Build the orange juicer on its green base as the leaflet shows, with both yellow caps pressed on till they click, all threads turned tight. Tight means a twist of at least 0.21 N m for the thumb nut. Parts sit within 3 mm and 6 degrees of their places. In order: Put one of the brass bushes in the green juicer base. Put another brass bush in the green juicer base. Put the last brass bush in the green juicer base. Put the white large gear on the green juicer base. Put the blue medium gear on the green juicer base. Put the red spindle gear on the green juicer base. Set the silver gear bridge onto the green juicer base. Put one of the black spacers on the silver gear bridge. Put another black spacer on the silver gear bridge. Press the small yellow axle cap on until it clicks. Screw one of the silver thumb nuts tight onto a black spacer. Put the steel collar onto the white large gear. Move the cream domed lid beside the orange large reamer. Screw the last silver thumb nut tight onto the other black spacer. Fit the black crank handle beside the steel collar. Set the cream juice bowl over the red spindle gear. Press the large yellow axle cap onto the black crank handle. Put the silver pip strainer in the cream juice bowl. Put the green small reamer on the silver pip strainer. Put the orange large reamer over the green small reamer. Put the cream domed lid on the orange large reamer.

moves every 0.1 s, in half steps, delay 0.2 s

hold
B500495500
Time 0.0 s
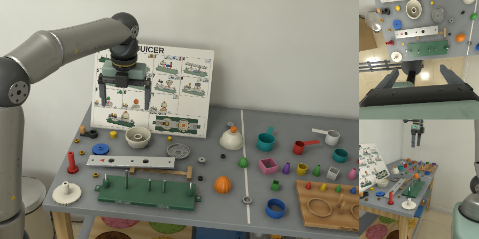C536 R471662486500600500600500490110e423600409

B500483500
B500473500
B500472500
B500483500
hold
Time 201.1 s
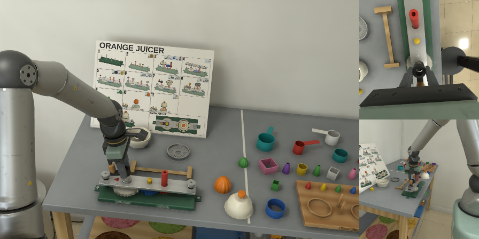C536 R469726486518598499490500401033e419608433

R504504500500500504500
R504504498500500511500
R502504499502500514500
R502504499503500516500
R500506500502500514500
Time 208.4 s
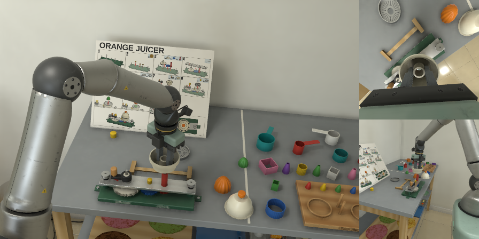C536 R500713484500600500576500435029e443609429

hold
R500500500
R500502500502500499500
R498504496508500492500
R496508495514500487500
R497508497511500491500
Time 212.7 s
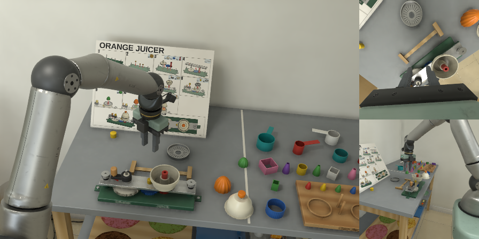C536 R486712505500600500576500435036e439613439

R436510598
R436526598
R435548599
R435570599
R440582592
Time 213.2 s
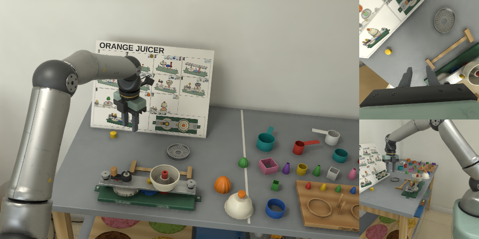C536 R468715532500600500576500435036e434625455

R446582581
R460568562
R474548540
R487526521
hold
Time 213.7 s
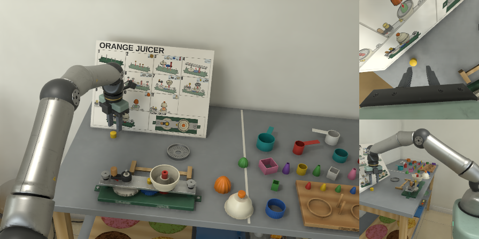C536 R452735555500600499576499435036e430649472

R501500502
hold
hold
R500512500
R500522500
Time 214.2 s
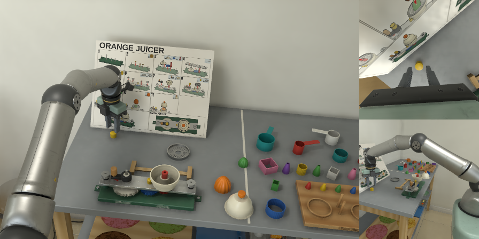C536 R450739558500600500576500435036e430653474

R500528500
R501528502
R501522502
R500516500
hold
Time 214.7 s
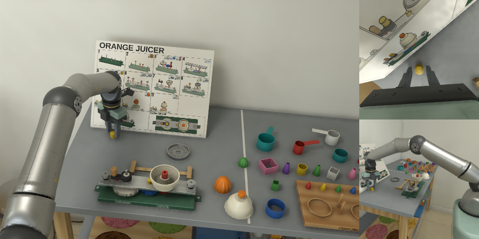C536 R450745558500600500576500435036e430655475

hold
hold
R502500499500500500477
hold
R500500500
hold
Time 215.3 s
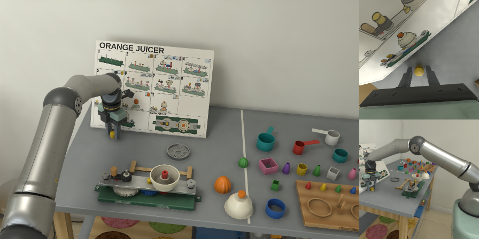C536 R450746558500600500576500435027e430656476

hold
hold
R500488500
R502474499
R502450490500502500500
R507432475
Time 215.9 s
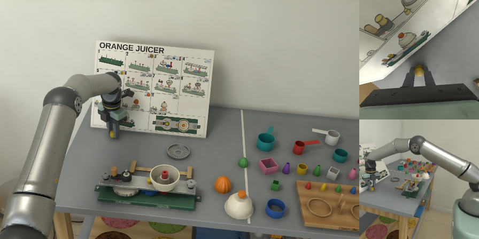C536 R450744558500600500576500435022e430656476

R512418453500504500500
R518418431500508500500
R523424409498510501500e489402431
R528434396498510501500
R529454389498512501500
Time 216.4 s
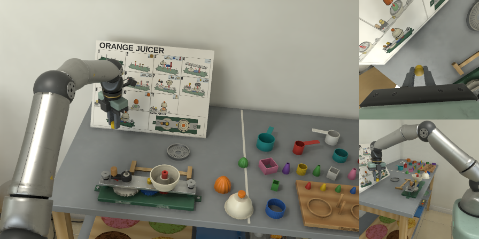C536 R453725546500600501573501431022e429638466

R530476386497512499500
R529492389497512499500
R529498389498512501500
R529500389498512501500
R528502391500510500500
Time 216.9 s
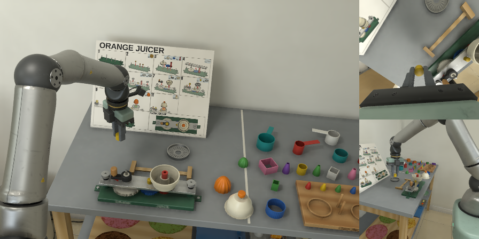C536 R462716515500600500565500424022e428616445

R527502403500510500500
R521502419498508501500
R514510443497506499500
R509516465
R504512485500502500500
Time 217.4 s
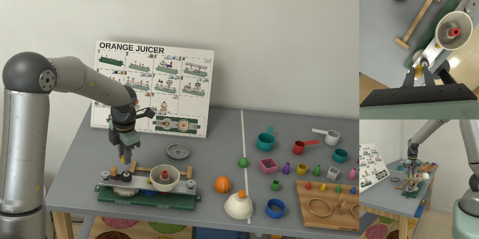C536 R469717489500600501558501418022e430606427

hold
hold
hold
hold
R500508500
R500516500
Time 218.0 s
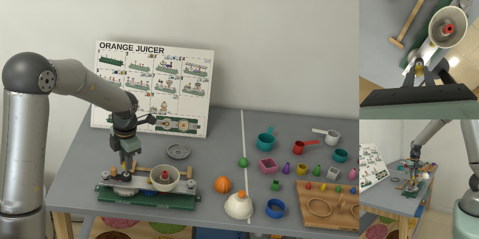C536 R470719486500600500556500417022e430605426

R501516502
R501512502
R500512500
R499514498
R499518498
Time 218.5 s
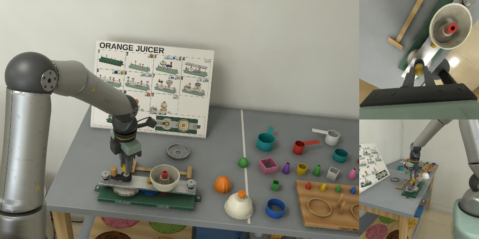C536 R470722486500600500556500417022e431606428

R500516500
R500512500
R500510500
R500510500
R500516500
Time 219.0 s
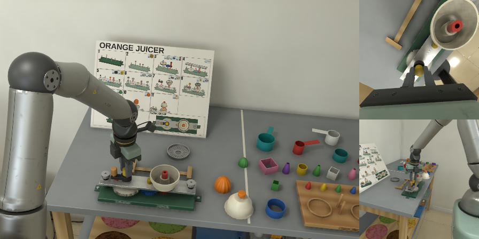C536 R470726486500600500556500417022e431607430

R500516500
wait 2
R500510500
R500506500
R500502500
R500498500
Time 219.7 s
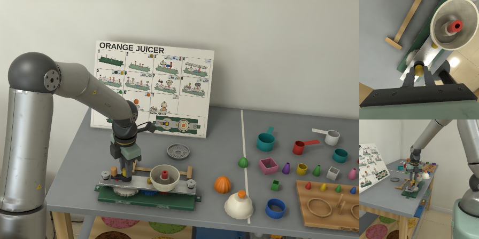C536 R470726486500600500556500417022e432607430

R500496500
hold
hold
R500496500500500500510
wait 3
R500494500
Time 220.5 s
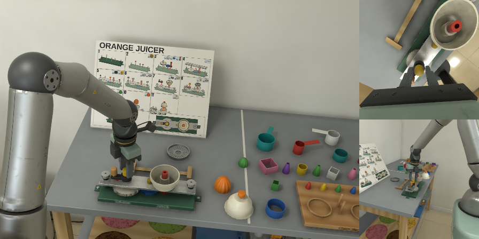C536 R470726486500600500556500417032e431607430

R500482500
R500472500
R500466500
R504472505
R513486514500498500500
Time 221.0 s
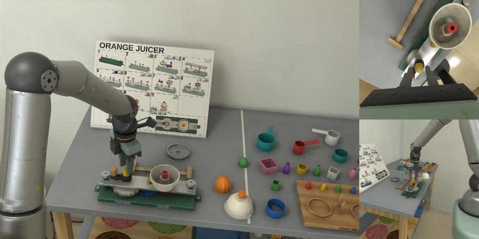C536 R470721486500600500556500417032e431606428

R527498532498494501510
R542502551498492501500
R559502570500490500500
R571502582500488500500
R576506589500486500500
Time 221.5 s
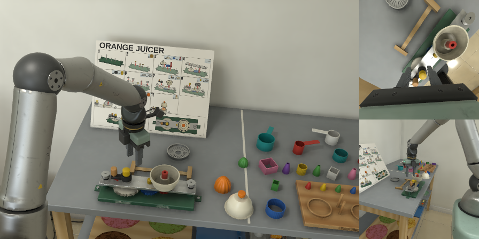C536 R477718495500600500560500420042e433608432

R578514592502486499500
R578534592502488499500
R578558592502488499500
R573576586502486499500
R566582576502488499500
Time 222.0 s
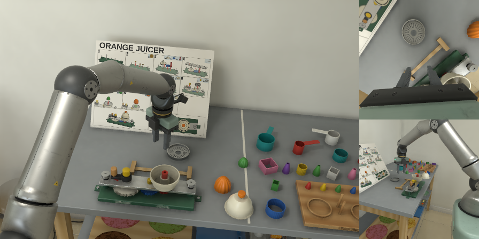C536 R498724520500600499570500428042e447626452

R550570559502492499500
R532550538502494499500
R518526521
hold
R501502502
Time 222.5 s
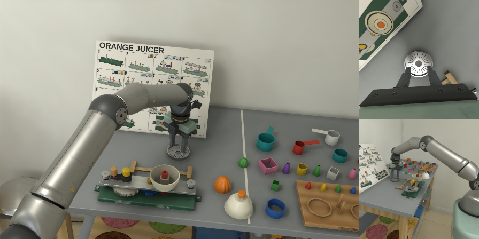C536 R512741536500600499576500435042e461654466

hold
hold
R500512500
R500522500
R500524500
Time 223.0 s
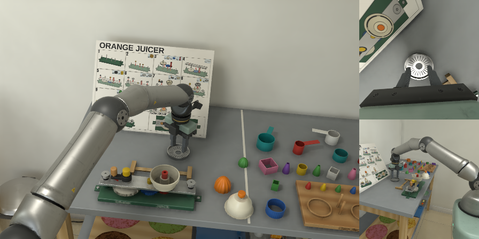C536 R513742537500600500576500435042e462656467

R500518500
R500510500
R500504500500500500521
R500500500
hold
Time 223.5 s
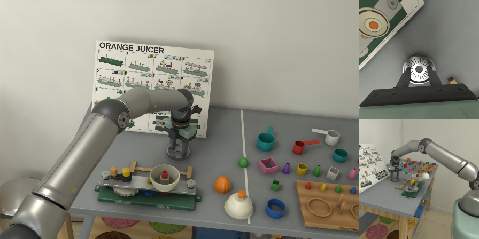C536 R513746537500600500576500435042e462658468

hold
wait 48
R500486500
R499470498
R496444486
R493424470
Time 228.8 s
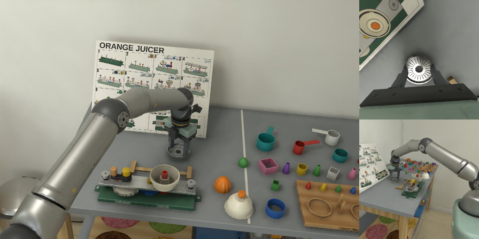C536 R513744537500600500576500435058e462658468

R487412442
R481410417
R474416398e454386431
R471430386
R471456380
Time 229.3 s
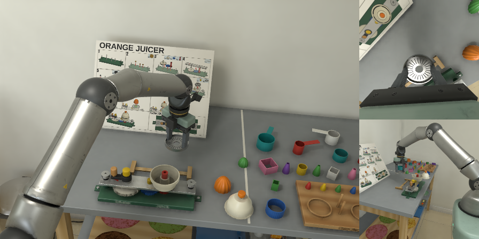C536 R509723522500600501576500435058e457637458

R473478381
R474494391
R477502408
R484510435
R492516462
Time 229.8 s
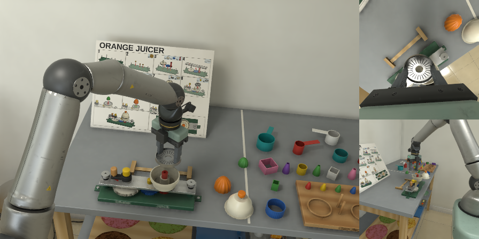C536 R502715491500600501576500435059e446613436

R496512482
hold
hold
hold
hold
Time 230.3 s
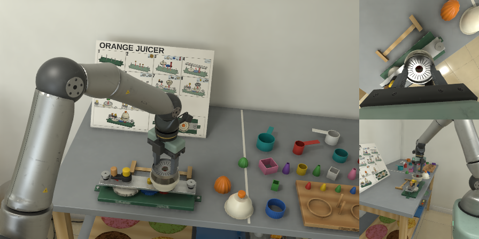C536 R500717483500600500576500435059e445610431

R499504498509500491500
R498508496516500486500
R498508496511500491500
R500510500
R501510502
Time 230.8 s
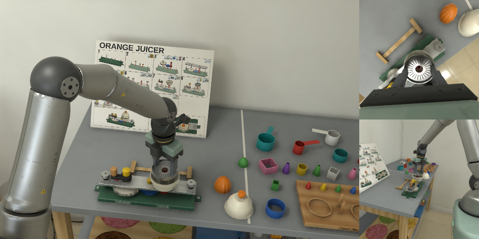C536 R500718482506600507576500435058e443608428

R501508502
R503506503
R503502503
R501502502496500502500
R500506500492500506500
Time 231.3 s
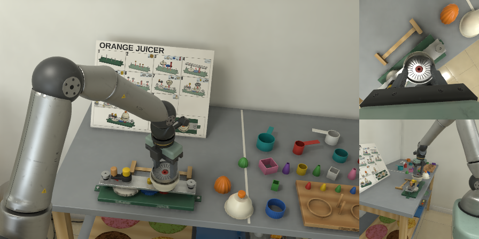C536 R501720483506599508576500435058e443608429

R500510500489500509500
R499510498491500509500
R499510498493500505500
R500512500
R500512500
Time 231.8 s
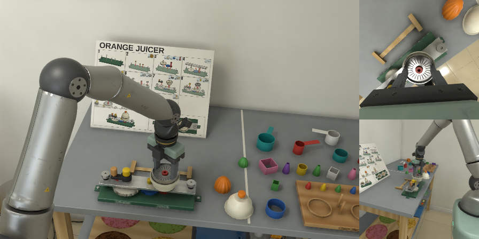C536 R501722483501600500576500435058e446611433

R499512498
hold
hold
hold
R500500500500500500490
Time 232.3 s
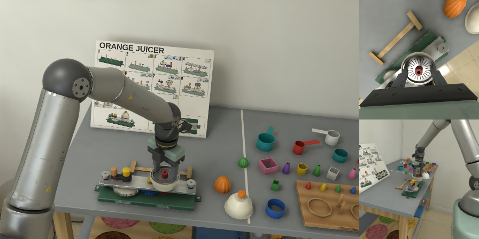C536 R501725483500600500576499435058e447612434

R500500500500500500490
hold
hold
R500494500
R500484500
R501466502
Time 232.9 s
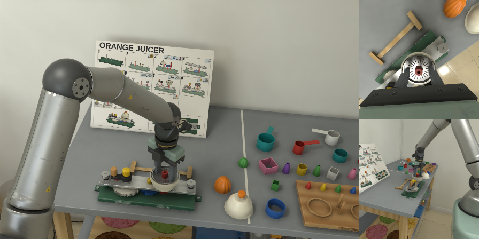C536 R501725483500600499576499435048e447612434

R503448503502500499497
R514448507502500499510
R531464517504500498504
R554482533507500495500
R577494545508500492500
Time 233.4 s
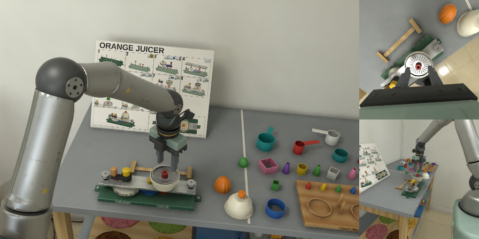C536 R503714484501600501576500435058e445610430

R591500552509500491500
R599502557511500491500
R603500559513500490500
R606500560513500490500
R605500559512500488500
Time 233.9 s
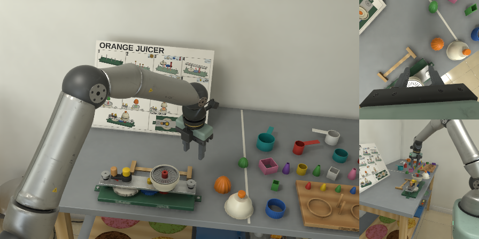C536 R526712498508599509576500435049e455618438

R605500559512500488500
R604512561513500490500
R606530560513500490500
R597550556512500488500
R585570548511500491500
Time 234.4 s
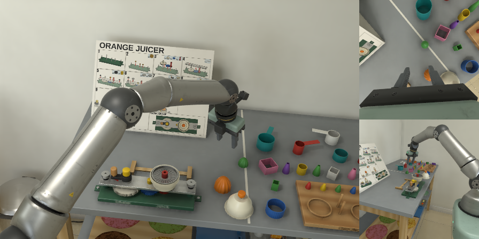C536 R555714515517597520576500435049e473637447

R565580537510500493500
R542582525507500495500
R520566515
R508546508
R503524501
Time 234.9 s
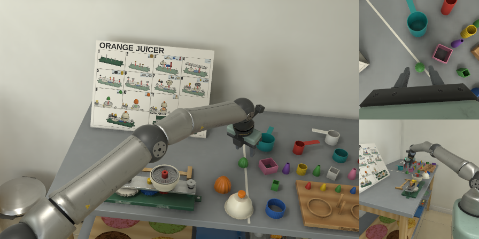C536 R572733525522594527576500435049e489667452

hold
R500502500
hold
hold
R500510500
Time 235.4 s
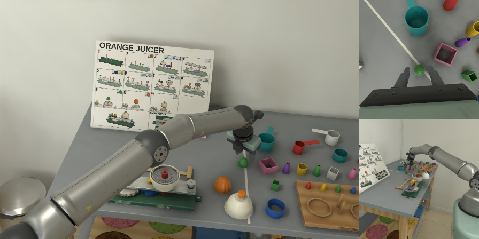C536 R573738525523594527576500435049e490671453

R500522500
R500530500
R500530500
R502524499
R502516499
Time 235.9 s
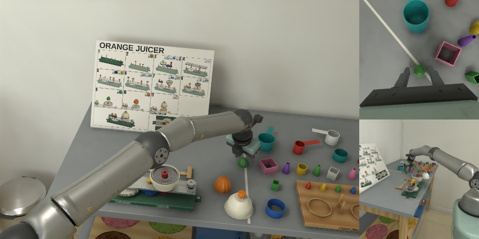C536 R573743525523594527576500435049e490673453

R500506500
hold
R500500500500500500479
hold
hold
